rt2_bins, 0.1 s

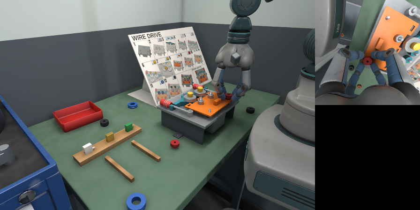R 280 -78 109, 0 0 -100, 86 -51 0, 33, tips 0 -26 157, 26 0 158, 0 26 157, -26 0 157. Base. Camera 133 524 364, 52 -72 -45, -82 -58 -1

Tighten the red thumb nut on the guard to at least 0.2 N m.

0 128 128 128 127 128 172 201 128 128 128 128 128 128 128 128 128 128 128 128 128 128 128
